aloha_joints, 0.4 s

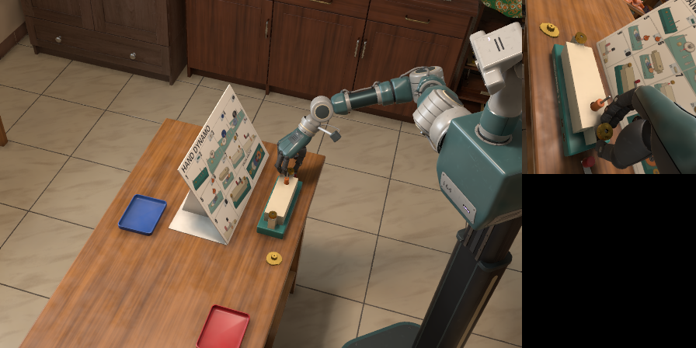R joints -57 47 41 100 89 -42 -43, 262 -509 89, 0 0 -100, 99 17 0, 25, tips 15 27 124, 24 67 125, 6 67 125, -10 40 64, -22 41 57. Torso joints 804. Base. Camera 983 747 1481, -31 -64 -70, -92 39 6
[-0.996, 0.821, 0.716, 1.749, 1.548, -0.733, -0.757, 0.26, 0.015, 0.027, 0.124, 0.024, 0.067, 0.125, 0.006, 0.067, 0.125, -0.010, 0.040, 0.064, -0.022, 0.041, 0.057, 0.804, 0.000, 0.000, 0.000]

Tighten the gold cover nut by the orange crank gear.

[-0.950, 0.778, 0.724, 1.757, 1.488, -0.772, -0.731, 0.04, 0.015, 0.032, 0.124, 0.024, 0.061, 0.126, 0.006, 0.062, 0.125, -0.010, 0.040, 0.065, -0.021, 0.039, 0.059, 0.805, 0.000, 0.000, 0.000]
